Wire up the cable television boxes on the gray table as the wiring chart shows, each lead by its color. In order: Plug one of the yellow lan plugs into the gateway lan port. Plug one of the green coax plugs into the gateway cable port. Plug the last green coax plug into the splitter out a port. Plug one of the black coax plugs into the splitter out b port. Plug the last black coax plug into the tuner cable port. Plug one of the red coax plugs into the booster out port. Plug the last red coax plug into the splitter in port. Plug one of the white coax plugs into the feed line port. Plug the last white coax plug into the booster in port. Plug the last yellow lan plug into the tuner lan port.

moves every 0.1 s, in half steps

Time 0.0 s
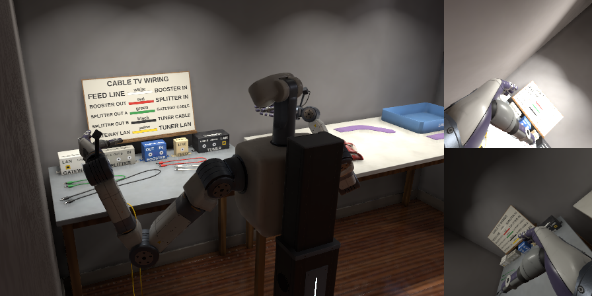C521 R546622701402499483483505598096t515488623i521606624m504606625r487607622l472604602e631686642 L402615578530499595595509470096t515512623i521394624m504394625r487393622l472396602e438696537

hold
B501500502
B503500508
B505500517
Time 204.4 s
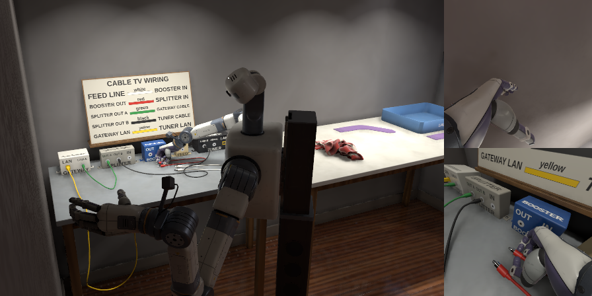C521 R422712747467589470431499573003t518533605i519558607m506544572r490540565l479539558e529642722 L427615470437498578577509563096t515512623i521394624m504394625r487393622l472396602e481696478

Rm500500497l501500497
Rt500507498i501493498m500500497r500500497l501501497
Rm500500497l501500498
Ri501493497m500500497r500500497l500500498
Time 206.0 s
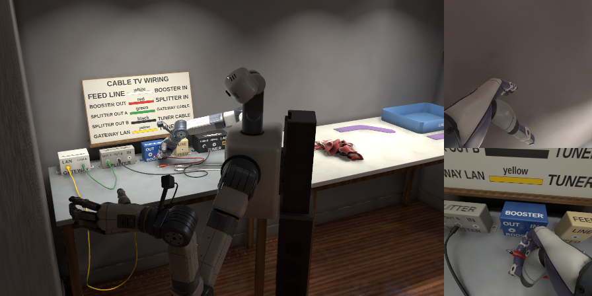C521 R420702742451584475483519597001t518535606i519557608m506545563r490543556l478542551e530639722 L427614470437499578577509563096t515512623i521394624m504394625r487393622l472396602e481696478

R489496497483554498500t501505498i501494497
R489498497482554497500
R490500499482554497500
R487500498481554499500t501504498i501496497
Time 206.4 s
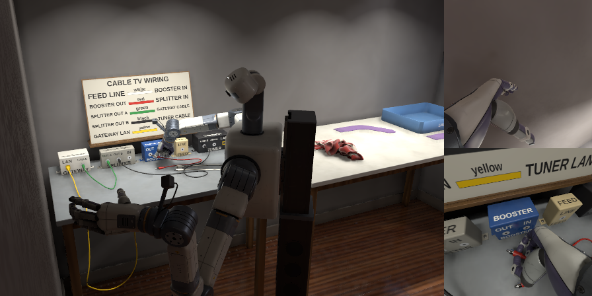C521 R418701742444582485521532593001t518534606i519557608m506545563r490543556l478542551e522642721 L427614470437499578577509563096t515512623i521394624m504394625r487393622l472396602e481696478

R488500500483552498500t501503499i501497498e455502494
R488502500483554498500e451504491
R487500501483554498500m500500501r500500501l501499501
R488504500482552497500i500496498
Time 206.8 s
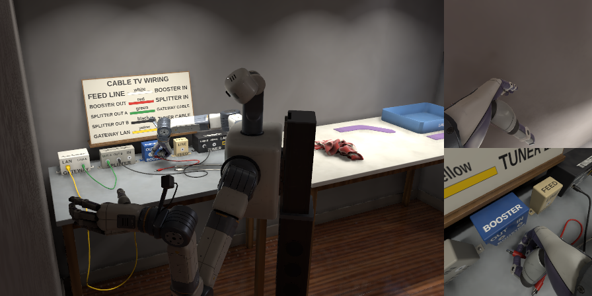C521 R415701743441581497554542573002t518534606i519557608m506545563r490543556l478542551e513643719 L427614470437499578577509563096t515512623i521394624m504394625r487393622l472396602e481696477

R488504500483552498500
R490506499483550498500
R490506499486542499500t500504498i501495498
R493504500487536498500
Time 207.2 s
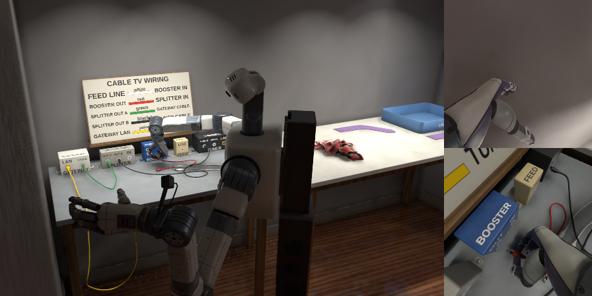C521 R413702743443582507574548546002t518534606i518557608m506545564r490543557l479541552e503645716 L427615470437499578577509563096t515512623i521394624m504394625r487393622l472396602e481696477

R496504500492526498500
R496504500495518499500
R497502499497510499500
R500500500498504501500
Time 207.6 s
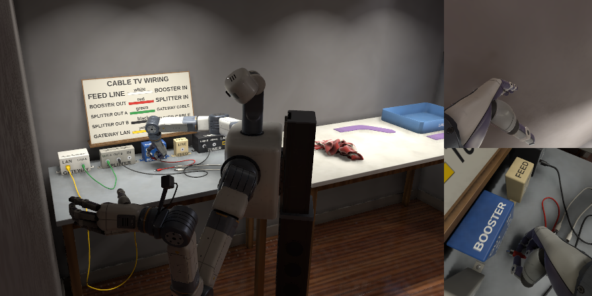C521 R412703743444582511580549535002t517534606i519557608m506545564r490543557l479541552e499646715 L427615470437499578577509563096t515512623i521394624m504394625r487393622l472396602e481696477

hold
hold
hold
hold
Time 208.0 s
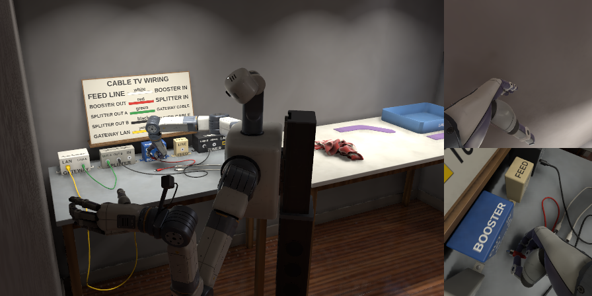C521 R413703743444582510579550535001t517534606i519557608m506545564r490543557l479541552e499646715 L427615470437499578577509563096t515512623i521394624m504394625r487393622l472396602e481696477

hold
hold
hold
hold
hold
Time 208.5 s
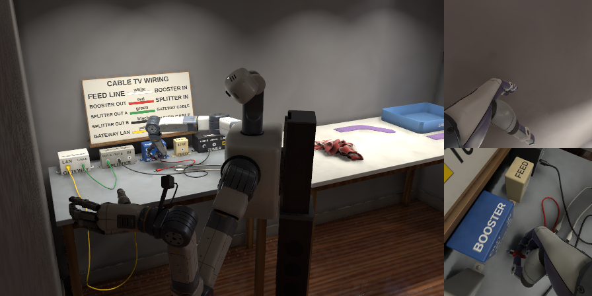C521 R413703743444582510579550535001t517534606i519557608m506545564r490543557l479541552e499646715 L427615470437499578577509563096t515512623i521394624m504394625r487393622l472396602e481696477

hold
R498500504505506501500
R496500509510512506500
R495502512513514506500
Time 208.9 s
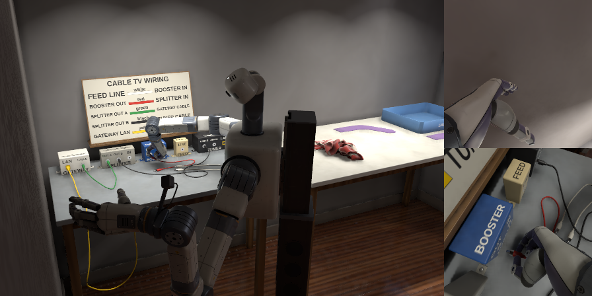C521 R412703745443580517580550533001t517534606i519557608m506545564r490543557l479541552e499646715 L427615470437499578577509563096t515512623i521394624m504394625r487393622l472396602e481696477

R496502514513512506500
R494502513509508504500
R494500513
R495500512
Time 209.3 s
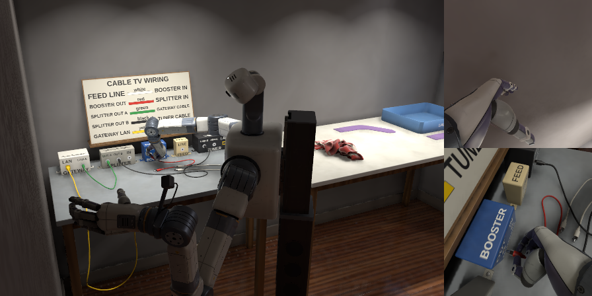C521 R411703748442578524581550532001t517534606i519557608m506545564r490543557l479541552e498647714 L427615470437499578577509563096t515512623i521394624m504394625r487393622l472396602e481696477

R495500512
R494500510
R496500509
R496500509
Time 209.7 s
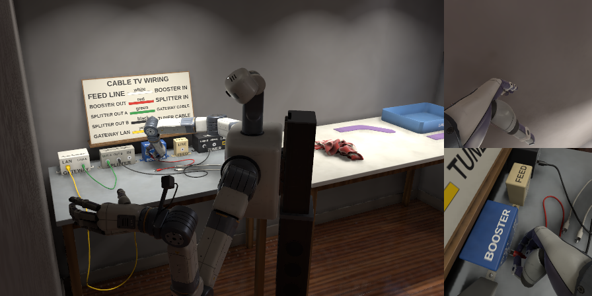C521 R410703750442578524581550532001t517534606i519557608m506545564r490543557l479541552e497647713 L427615470437499578577509563096t515512623i521394624m504394625r487393622l472396602e481696477

R495500512t501505498i501494497
R496500509t501506498i501493497m500500499r500500499
Rt502507497i502492496
Rt502508497i502491495l500501499
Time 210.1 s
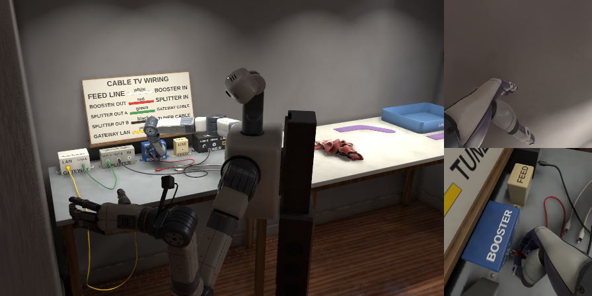C521 R410703750442578524581550532001t516535606i519557608m506545563r490543557l479541552e496647713 L427615470437499578577509563096t515512623i521394624m504394625r487393622l472396602e481696477

Rt502509496
Rt502508496i501490494
R499500505
R497500506
